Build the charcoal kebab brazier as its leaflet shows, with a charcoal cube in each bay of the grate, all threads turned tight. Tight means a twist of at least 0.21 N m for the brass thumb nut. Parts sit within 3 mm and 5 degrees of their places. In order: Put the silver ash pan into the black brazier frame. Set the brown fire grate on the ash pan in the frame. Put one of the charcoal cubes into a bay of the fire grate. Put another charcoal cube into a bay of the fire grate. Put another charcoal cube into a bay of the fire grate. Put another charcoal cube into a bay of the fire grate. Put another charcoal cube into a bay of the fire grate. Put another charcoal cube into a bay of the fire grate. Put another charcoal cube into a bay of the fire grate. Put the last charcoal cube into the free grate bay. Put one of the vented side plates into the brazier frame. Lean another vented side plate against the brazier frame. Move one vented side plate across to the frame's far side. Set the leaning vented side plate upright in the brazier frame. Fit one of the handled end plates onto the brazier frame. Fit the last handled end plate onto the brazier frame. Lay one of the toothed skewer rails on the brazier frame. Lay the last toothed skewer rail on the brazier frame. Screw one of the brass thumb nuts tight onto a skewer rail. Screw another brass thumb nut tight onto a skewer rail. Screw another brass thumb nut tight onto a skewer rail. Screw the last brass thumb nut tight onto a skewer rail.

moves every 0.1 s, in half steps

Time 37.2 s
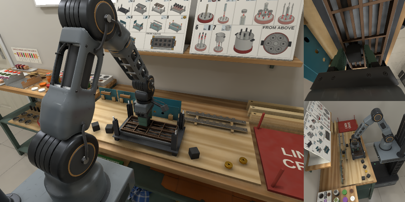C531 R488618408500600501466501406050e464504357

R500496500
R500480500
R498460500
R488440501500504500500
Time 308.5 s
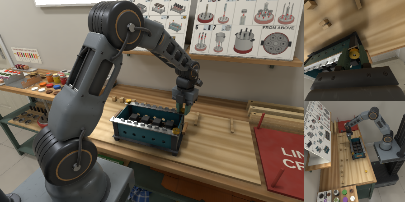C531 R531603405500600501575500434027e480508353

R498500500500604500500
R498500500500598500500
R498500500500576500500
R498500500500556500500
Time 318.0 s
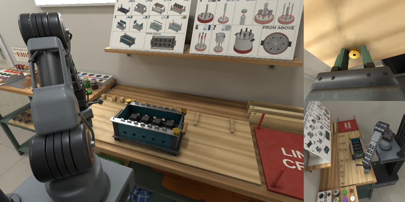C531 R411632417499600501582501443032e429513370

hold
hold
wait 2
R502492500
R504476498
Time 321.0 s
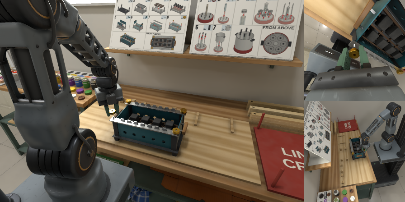C531 R455596394500600501590500543026e447494327

R500506500
R500510500
R500510500
R500510500
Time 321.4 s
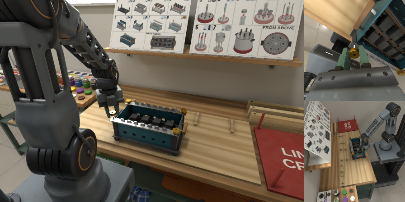C531 R455598394500600501590500543026e447494329

R500510500
R500512500
R500512500
R500510498
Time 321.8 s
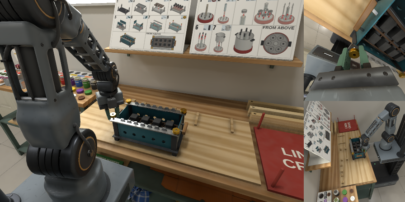C531 R455600394500600501590500543026e448494331

R500510500
R500510500
R500508500
hold
R500500500
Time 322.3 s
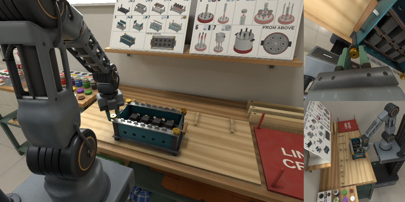C531 R455602394500600501590500543026e448494332

hold
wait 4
R500500500500544500500
R500500500500588500500
R500500500500604500500
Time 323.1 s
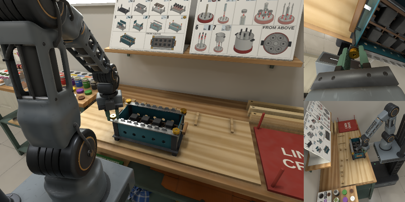C531 R455602394500600501599500513026e448494332

R500500500500604500500
R500500500500604500500
R500500500500606500500
R500500500500606500500
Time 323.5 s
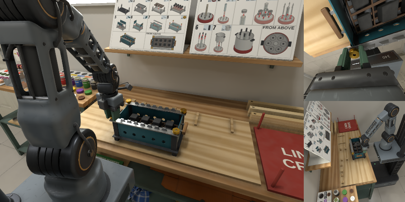C531 R455602394500600501580500440026e448494332

R500500500500606500500
R500500500500604500500
R500500500502604500500
R500500500502606500500
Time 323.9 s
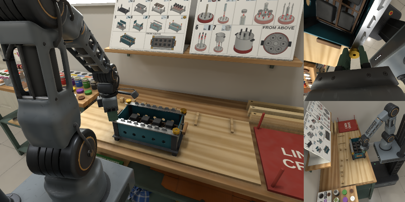C531 R455602394500600501515501401026e448494332

R500500500500606500500
R500500500500606500500
R500500500502606500500
R500500500502606500500
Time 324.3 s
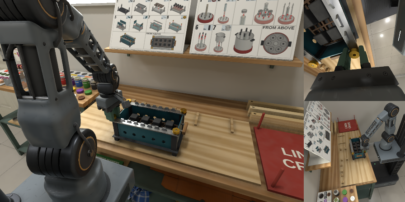C531 R455602394500600501450501413026e448494332

R500500500500606500500
R500500500500606500500
R500500500502598500500
R500500500502562500500
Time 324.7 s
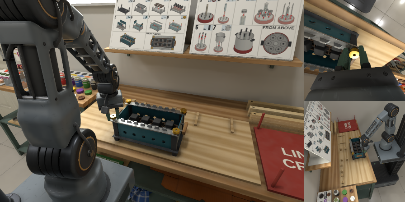C531 R455602394500600501402500481026e448494332

hold
R500500500500504500500
hold
R500500500500500500510
R500500500500498500508
R500500500500496500500
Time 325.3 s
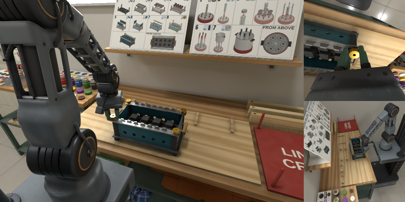C531 R455602394500600501400500491025e448494332

R500500500500488500500
R500500500500474500500
R500500500500442500500
R500500498500408500500
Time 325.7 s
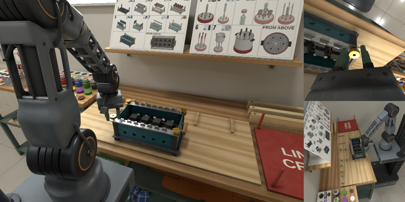C531 R455602394500600501403500476033e448494332

R500500498500392500500
R500500500500390500500
R500500500500388500500
R500500500500388500500
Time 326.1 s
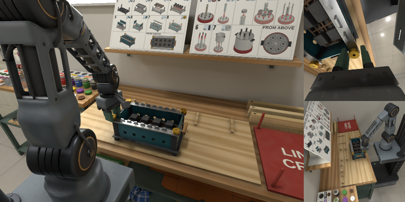C531 R455602394500600501457501410033e448494332

R500500500500388500500
R500500500500388500500
R500500500500388500500
R500500500500388500500
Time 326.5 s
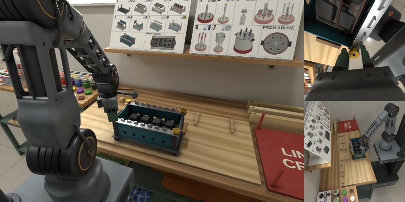C531 R455602394500600501527501404033e448494332

R500500500500388500500
R500500500500388500500
R500500500500388500500
R500500500500388500500
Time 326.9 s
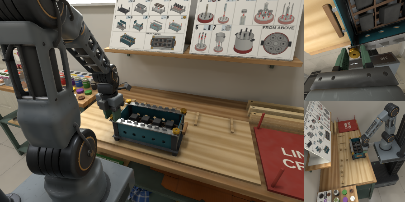C531 R455602394500600501593501464033e448494332

R500500500500388500500
R500500500500388498500
R502500500500388498500
R500500500500388500500
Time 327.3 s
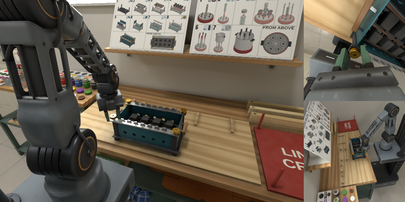C531 R455602394500600501594499534033e448494332

R500500500500388500500
R500500500500390500500
R500500500500388500500
R500498500500388500500
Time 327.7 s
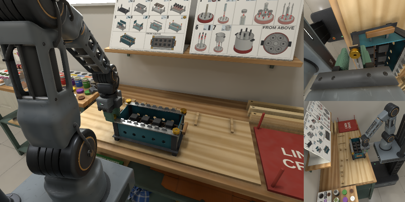C531 R455602394500600501529499596033e448494332

R500498500500388500500
R500500500500388500500
R500500500500388500500
R500500500500388500500
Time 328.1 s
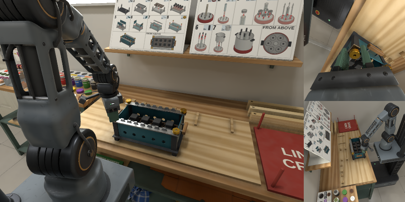C531 R455602394500600501459499591033e448494332

R500500500500388500500
R500500500500394500500
R502500500500434500500
hold
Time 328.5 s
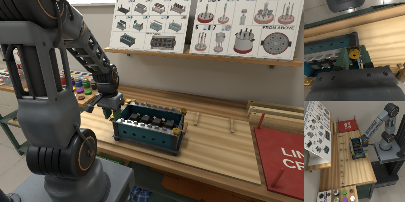C531 R455602394500600501406499534033e448494332

R500500500
hold
R500500500500500500483
hold
R500500500500504500500
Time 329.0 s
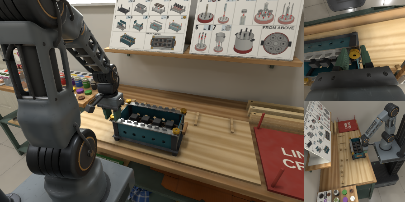C531 R455602394500600501405499533029e448494332

R500500500500512500500
R500500500500526500500
R500500500500560500500
R500500500500592500500
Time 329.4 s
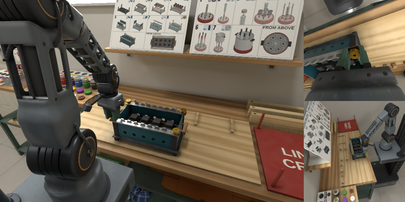C531 R455602394500600501416499554027e448494332

R500500500500608500500
R500500500500612500500
R502500500500612500500
R502500500500612500500
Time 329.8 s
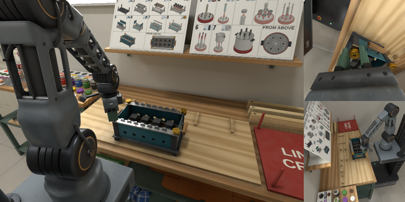C531 R455602394500600501470499595027e448494332

R502500498500612500500
R502500498500612500500
R502500498500614500500
R502500498500614500500
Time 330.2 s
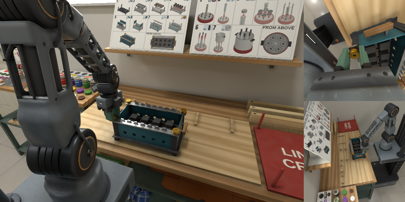C531 R455602394500600501558499581027e448494332

R502500498500612500500
R500500496500612500500
R500500496500612500500
R500500496500612500500
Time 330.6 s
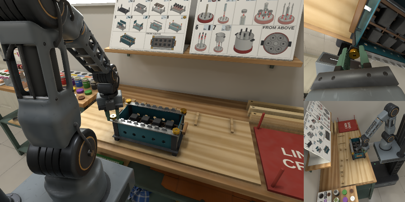C531 R455602395500600501597500522027e448494332

R500500496500612500500
R500500496500612500500
R500500496500612500500
R498500496500612502500
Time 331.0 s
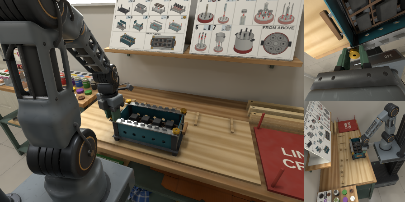C531 R455602394501600502576501435027e448494332

R498500496500612502500
R498500496500612502500
R498500498500612502500
R498500498500612502500
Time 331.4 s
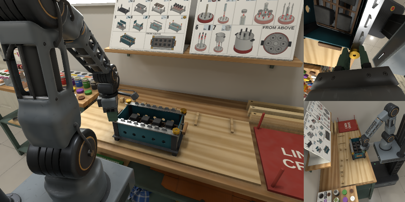C531 R455602394500600501504501400027e448494332

R498500498500612500500
R498500498500612500500
R498500498500612502500
R498500500500612500500
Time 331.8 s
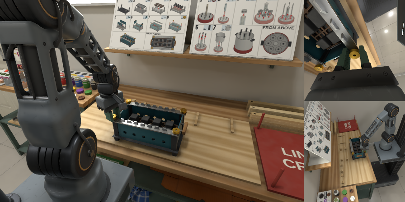C531 R455602394500600501430501429027e448494332

R498500500500612500500
R498500500500604500500
R498500500500566500500
R498500500500526500500
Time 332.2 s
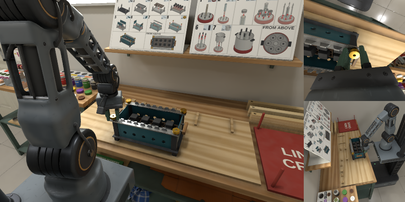C531 R455602394500600500401500490027e448494332

hold
hold
R500500500500498500510
R500500500500496500506
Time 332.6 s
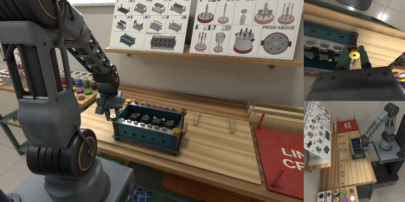C531 R455602394500600500400500492027e448494332

R500500500500488500500
R500500500500474500500
R498500500500440500500
R500500500500406500500
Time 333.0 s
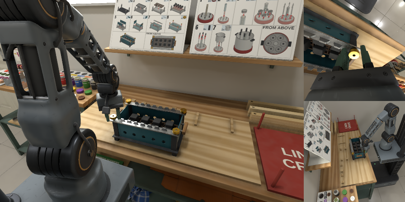C531 R455602394500600500405500469033e448494332

R500500500500390500500
R500500500500388500500
R500500500500388500500
R500500500500388500500
